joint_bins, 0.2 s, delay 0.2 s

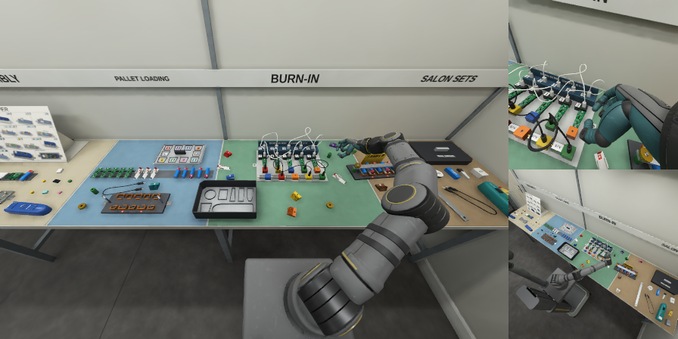R joints 58 57 41 58 14 54 -28, 593 -221 171, 5 55 -84, 100 -9 -1, 10, tips 15 24 91, 14 55 92, 5 37 62. Torso joints 549. Base. Head 0 48. Camera 19 158 699, 67 0 -74, 0 -100 0

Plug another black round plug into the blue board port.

128 128 128 129 128 128 128 32 128 128 128 128 128 128 128 128 128 128 138 109 121 128 128
